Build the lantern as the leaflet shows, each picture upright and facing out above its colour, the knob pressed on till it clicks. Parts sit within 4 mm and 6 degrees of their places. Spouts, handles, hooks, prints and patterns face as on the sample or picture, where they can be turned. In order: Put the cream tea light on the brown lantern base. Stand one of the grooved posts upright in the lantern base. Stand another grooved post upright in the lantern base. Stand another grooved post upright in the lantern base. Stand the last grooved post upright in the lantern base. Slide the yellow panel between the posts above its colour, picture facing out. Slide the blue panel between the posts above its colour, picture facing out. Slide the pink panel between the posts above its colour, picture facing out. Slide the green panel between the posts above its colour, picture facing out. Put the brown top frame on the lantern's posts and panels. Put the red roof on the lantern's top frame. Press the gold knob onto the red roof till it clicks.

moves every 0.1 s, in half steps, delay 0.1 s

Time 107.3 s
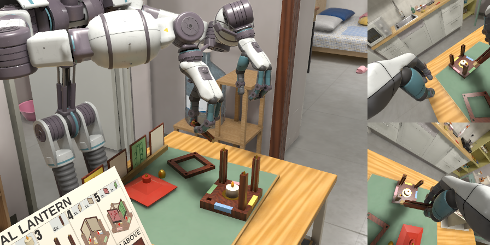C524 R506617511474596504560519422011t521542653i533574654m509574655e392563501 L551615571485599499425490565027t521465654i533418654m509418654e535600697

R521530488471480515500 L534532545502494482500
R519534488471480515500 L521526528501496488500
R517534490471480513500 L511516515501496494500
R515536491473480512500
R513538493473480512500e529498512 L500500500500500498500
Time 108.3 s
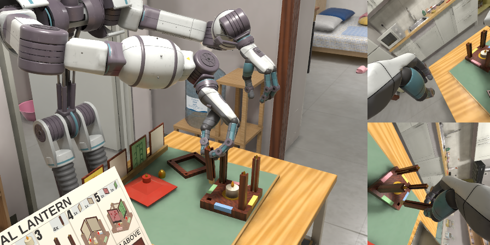C524 R514635504461573444583502445011t521542653i533574654m509574655e410564508 L560622582500600500420500560027t521465654i533418654m509418654e535601709

R500526502483488508500
R500522502488492505500
R500512500494494503500
R500502500498498502500
R500500500
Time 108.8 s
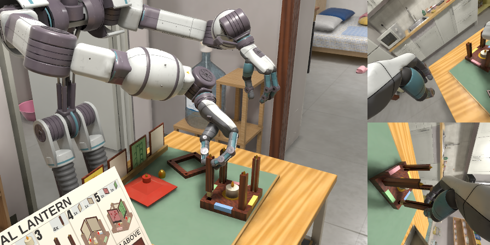C524 R515641503464561430589500454011t521542653i533574654m509574655e413566510 L560622582500600500420500560027t521465654i533418654m509418654e535601709

hold
hold
hold
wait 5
L500498500
hold
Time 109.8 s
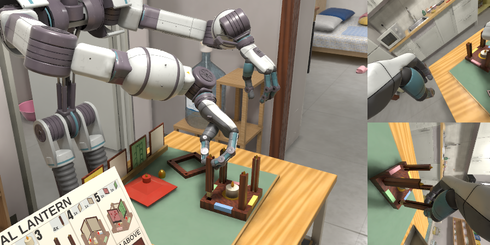C524 R515641503463561430589501454011t521542653i533574654m509574655e413566510 L560622582500600500420500560027t521465654i533418654m509418654e534601709

hold
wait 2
R500502500498498500500
R498504498
R498508498498498498500
R498508500498498498500
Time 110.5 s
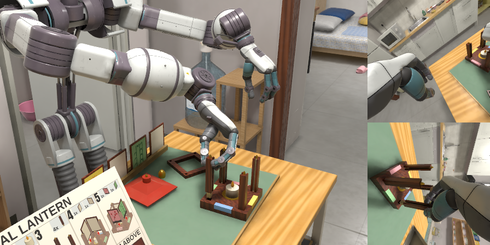C524 R515641503464560429589500455011t521542653i533574654m509574655e413566510 L560622582500600500420500560027t521465654i533418654m509418654e535601709

R498510500
R500506500
R500504500
R500502500
hold
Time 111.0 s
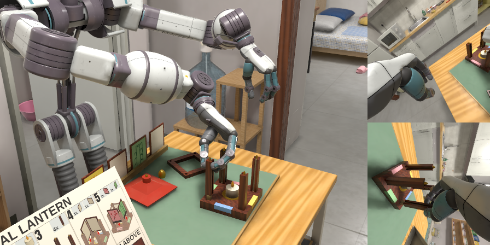C524 R515643503465560428590499456011t521542653i533574654m509574655e413567510 L560622582500600500420500560027t521465654i533418654m509418654e535601709

hold
R500504500
R500508500
R500514500
R500520500
R500524500
